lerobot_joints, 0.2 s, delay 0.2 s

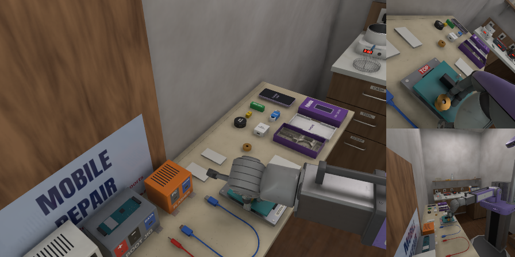R joints -1 86 93 -33 -91 99, 624 -94 949, 1 7 -100, -14 -99 -7, 34, tips 15 25 122, 25 77 123, 6 71 123, -8 31 78, -18 32 70. Torso joints 695. Base. Camera 538 393 1618, 35 -68 -65, -91 -42 -5
{"j1.pos": -0.5, "j2.pos": 86.2, "j3.pos": 93.3, "j4.pos": -32.8, "j5.pos": -91.5, "j6.pos": 99.3, "grip.pos": 36, "thumb_x.pos": 14.7, "thumb_y.pos": 24.7, "thumb_z.pos": 122.0, "index_x.pos": 24.6, "index_y.pos": 76.5, "index_z.pos": 123.3, "middle_x.pos": 6.3, "middle_y.pos": 70.7, "middle_z.pos": 123.0, "ring_x.pos": -8.2, "ring_y.pos": 31.0, "ring_z.pos": 77.9, "little_x.pos": -18.3, "little_y.pos": 32.2, "little_z.pos": 70.3, "t1.pos": 695.3, "forward.pos": 0.0, "left.pos": 0.0, "turn_left.pos": 0.0}

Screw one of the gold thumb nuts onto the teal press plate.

{"j1.pos": -3.0, "j2.pos": 86.2, "j3.pos": 93.1, "j4.pos": -32.4, "j5.pos": -92.7, "j6.pos": 101.5, "grip.pos": 30, "thumb_x.pos": 15.0, "thumb_y.pos": 24.4, "thumb_z.pos": 122.1, "index_x.pos": 22.8, "index_y.pos": 64.9, "index_z.pos": 122.6, "middle_x.pos": 6.2, "middle_y.pos": 69.9, "middle_z.pos": 123.0, "ring_x.pos": -8.2, "ring_y.pos": 30.9, "ring_z.pos": 77.6, "little_x.pos": -18.1, "little_y.pos": 32.4, "little_z.pos": 70.2, "t1.pos": 695.3, "forward.pos": -0.1, "left.pos": -0.1, "turn_left.pos": 0.0}
